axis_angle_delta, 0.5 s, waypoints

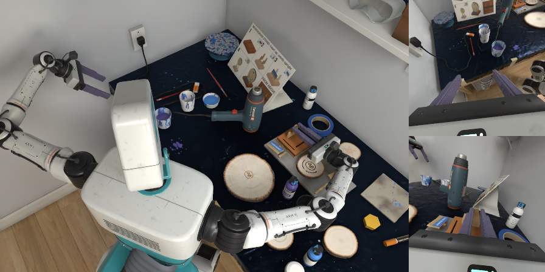R 655 -325 86, 53 83 -14, 85 -52 11, 19. L 470 478 181, 45 -48 -75, -73 -68 0, 96. Base. Camera -273 -302 1197, 54 23 -81, 39 -92 0

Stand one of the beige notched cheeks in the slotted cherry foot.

right position: 0.0 0.0 -0.5; rotation: 0.52 -0.83 -0.22 0.2; gripper: 3.4
base: 0.0 0.0 0.0
